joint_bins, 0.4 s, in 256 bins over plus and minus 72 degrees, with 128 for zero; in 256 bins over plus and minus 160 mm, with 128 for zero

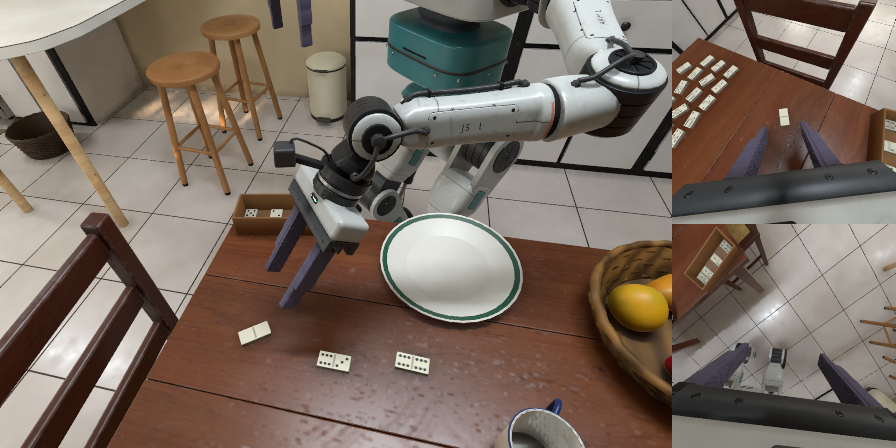R joints 110 41 -85 114 111 -100 76, 375 -148 267, 0 0 -100, 0 -100 0, 128. L joints 75 52 -76 79 70 -59 20, 667 339 112, 54 -8 -84, -15 -99 0, 60. Torso joints 319. Camera 761 665 567, -35 -60 -72, -84 54 -4

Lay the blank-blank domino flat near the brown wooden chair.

done
